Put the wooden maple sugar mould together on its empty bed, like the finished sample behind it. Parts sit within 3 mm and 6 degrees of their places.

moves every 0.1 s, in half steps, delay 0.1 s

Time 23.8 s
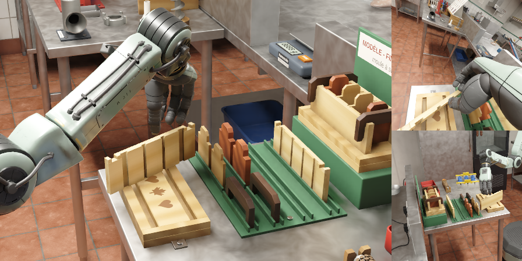C527 R480641536485599508532497595030t519532648i527581650m505580650r484581645e425619447

R495504493505568507500
R495504493505566507500
R494504495505566507500
R494504495506566505500
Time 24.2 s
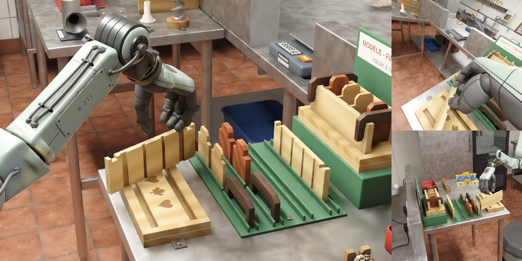C527 R479641534487597521580497560030t519532648i527581650m505580650r484581645e413624441

R494506495506566505500
R492504497508566503500
R491504495506566502500
R491504495506566502500
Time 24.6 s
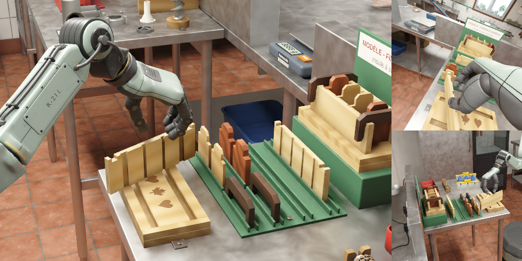C527 R478642534496595530598498519030t519532648i527581650m505580650r484581645e408625441

R491504498507568501500
R490506497508570499500
R490506497508572499500
R491504498507568498500
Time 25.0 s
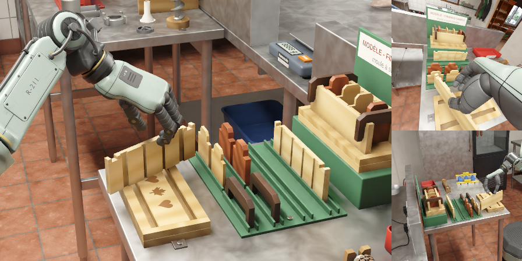C527 R477643533513593535594499467030t519532648i527581650m505580650r484581645e406624447

R493502499504556498500
R494504501503540500500
R497502500501526498500
R498500499500512500500
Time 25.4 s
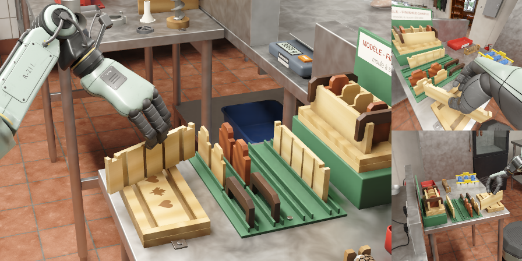C527 R476643532529591530572500431030t519532648i527581650m505580650r484581645e407620457

hold
hold
R500512500500500500500i500498499m500499500r500499500
R500524500t500504500i500494499m500496500r500496500
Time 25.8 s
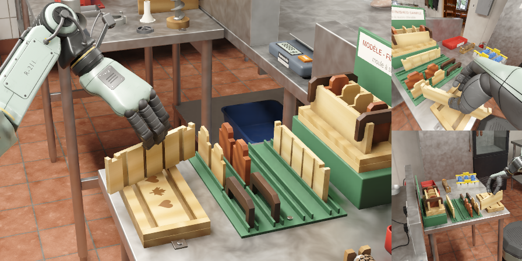C527 R476643532531591529568500427030t519532648i527581650m505580650r484581645e407620458

R500534500i500494500m500495500r500495500
R500538500t500504500m500495500r500495500
R500532500t500503500i500496500m500495500r500495500
R498520499t500503500i500495500m500495500r500495500
